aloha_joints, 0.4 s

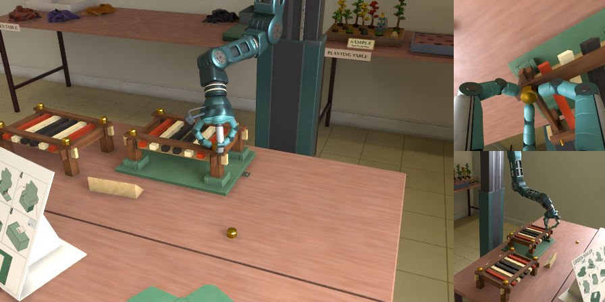R joints 16 8 81 32 -63 125, 468 -57 864, 0 0 -100, -86 -51 0, 34, tips 0 -26 135, 22 13 136, -22 12 136. Torso joints 835. Base. Camera 1519 385 1466, -82 -32 -47, -36 93 0
[0.276, 0.133, 1.418, 0.551, -1.098, 2.190, 0.23, 0.000, -0.026, 0.135, 0.022, 0.013, 0.136, -0.022, 0.012, 0.136, 0.835, 0.000, 0.000, 0.000]

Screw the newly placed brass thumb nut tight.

[0.323, 0.314, 1.163, 0.687, -1.585, 1.406, 0.24, 0.000, -0.026, 0.136, 0.023, 0.013, 0.136, -0.023, 0.013, 0.137, 0.835, 0.000, 0.000, 0.000]
